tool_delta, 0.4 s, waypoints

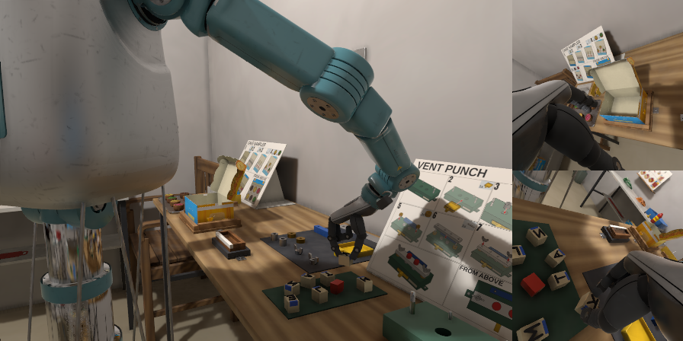R 199 308 802, 0 100 0, -81 0 59, 10, tips 16 29 124, 15 64 125, 7 44 63. L -276 29 1082, 0 100 0, -36 0 -93, 96, tips 15 12 123, 21 -106 124, 4 -106 125. Base. Camera 370, 0 14 99, 100 2 0

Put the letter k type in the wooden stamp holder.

R496578468499500549490t501516496i503484495m500501500 L500500500
